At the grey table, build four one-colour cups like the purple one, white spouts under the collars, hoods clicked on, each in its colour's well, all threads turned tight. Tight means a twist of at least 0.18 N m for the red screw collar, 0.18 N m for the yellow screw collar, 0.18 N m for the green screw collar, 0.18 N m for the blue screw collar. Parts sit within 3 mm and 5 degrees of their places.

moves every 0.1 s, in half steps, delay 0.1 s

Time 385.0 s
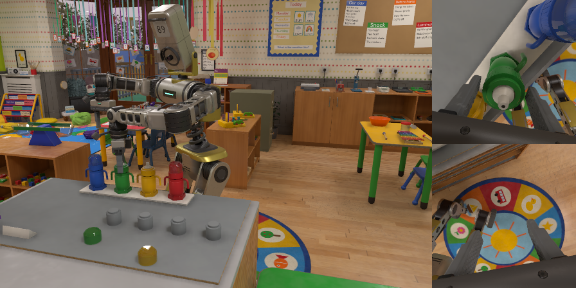C515 R368584640500600500408500539065e354538710 L405610568500600500478500598066e467551530

L500500498500464500500
L500500500500440500500
L500500500502414500500
L500500500502402500500
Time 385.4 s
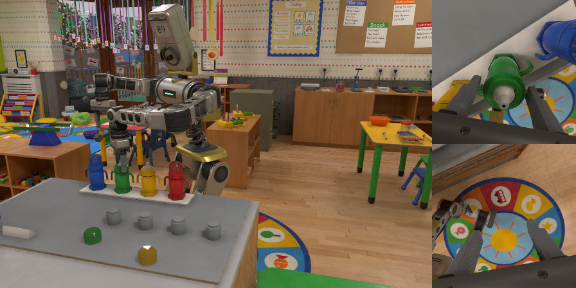C515 R368585640500600500408500539065e354538710 L405610568500600500442500582066e467551530

L500500500500400500500
L500500500500400500500
L500500500500408500500
L500500500500442500500
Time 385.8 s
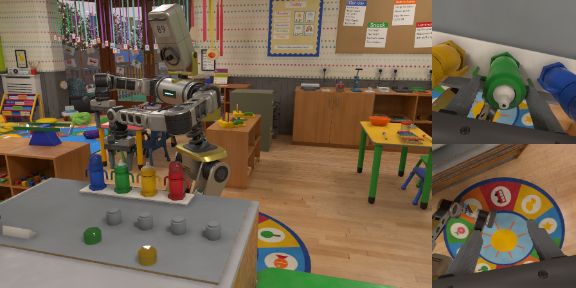C515 R368585640500600500408500539065e354538710 L406610568500600500402500520066e467553530

hold
hold
L500500500500500500483
hold
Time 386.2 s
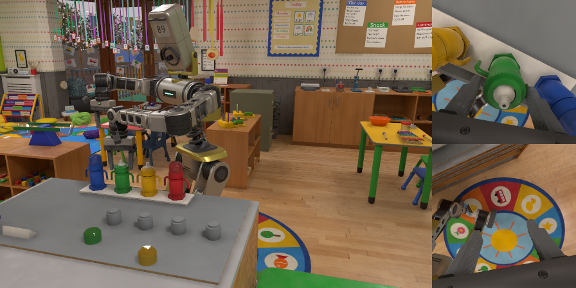C515 R368585640500600500408500539065e354538710 L405610568500600500400500503066e467553530

hold
hold
L500500500500504500500
L500500500500514500494
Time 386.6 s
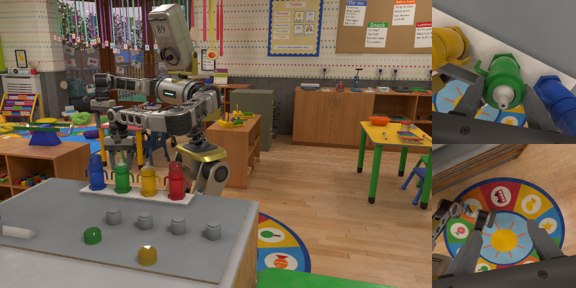C515 R368585640500600500408500539065e354538710 L405610568500600500400500503053e467553530

L500500500500524500500
L500500500500530500500
L500500500500530500500e498490500
L500500500500530500500
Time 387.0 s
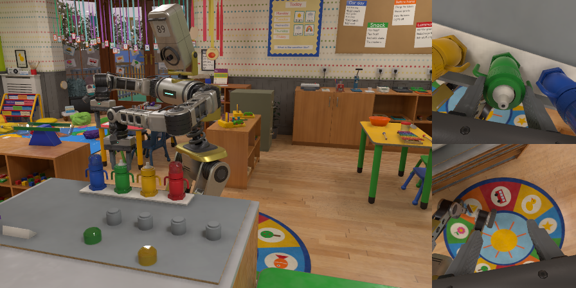C515 R368585640500600500408500539065e354538710 L406610568500600500402500522053e467553530

L500500500500534500500
L500500500500556500500
L500500500500580500500
L500500500500590500500
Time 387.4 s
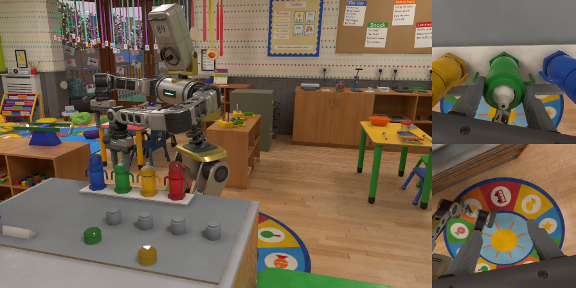C515 R368585640500600500408500539065e354538710 L406610568500600500417500555053e467552530

L500500500500588500500
L500500500500566500500
L500500502500542500500
L500500502500524500500
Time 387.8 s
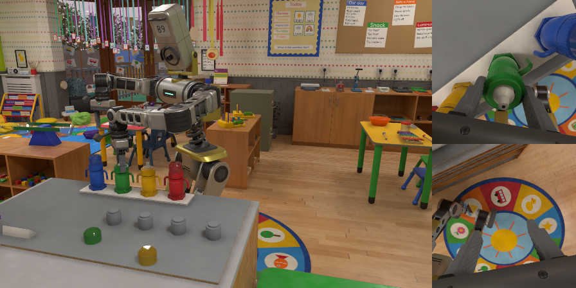C515 R368585640500600500408500539065e354538710 L406610568500600500459500591053e467551530

L500500500500514500500
L500500500502512500500
L500500500502510500500
L500500502500510500500
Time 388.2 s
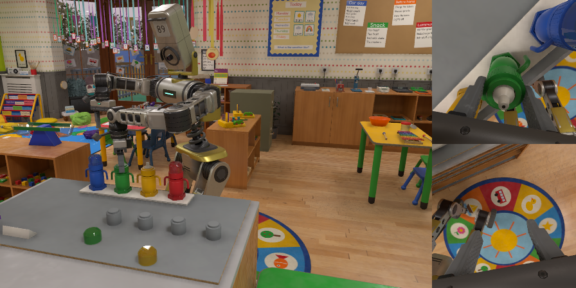C515 R368585640500600500408500539065e354538710 L406610568500600500470500595053e467551530

L500500502500510500500
L500500500500508500500
hold
hold
